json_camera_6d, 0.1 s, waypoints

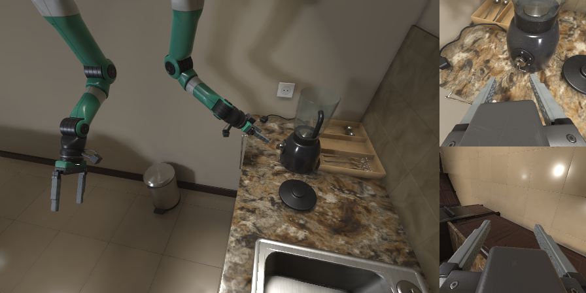R -488 182 674, -10 99 2, 16 0 99, 80. L 187 -49 912, 72 35 60, 27 64 -71, 61. Base. Camera 922, -1 -74 -68
{"right": {"position": [-0.488, 0.182, 0.674], "rotation": [-0.983, -0.102, 0.154, 0.155, 0.000, 0.988], "gripper": 0.080}, "left": {"position": [0.187, -0.049, 0.912], "rotation": [0.636, -0.679, -0.367, 0.274, 0.644, -0.715], "gripper": 0.061}, "base": [0.000, 0.000, 0.000]}

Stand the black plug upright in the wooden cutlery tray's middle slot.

{"right": {"position": [-0.487, 0.183, 0.674], "rotation": [-0.985, -0.100, 0.141, 0.142, -0.004, 0.990], "gripper": 0.080}, "left": {"position": [0.187, -0.050, 0.913], "rotation": [0.640, -0.677, -0.364, 0.276, 0.645, -0.713], "gripper": 0.061}, "base": [0.000, -0.001, 0.014]}
